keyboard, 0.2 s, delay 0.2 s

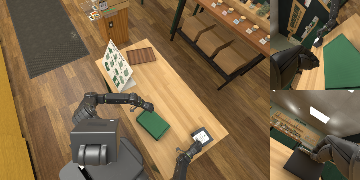R 500 1136 119, 58 55 61, 50 -82 27, 0, tips 13 33 104, 18 42 105, 3 45 105, -11 45 103, -23 42 92. L 134 1049 334, 31 95 4, -87 27 40, 0, tips 13 -38 105, 18 -46 106, 3 -42 105, -11 -42 102, -23 -44 92. Base. Camera 1219, 1 90 44, 100 -1 0

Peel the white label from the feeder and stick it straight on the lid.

R> r1 ring 0 1 -1
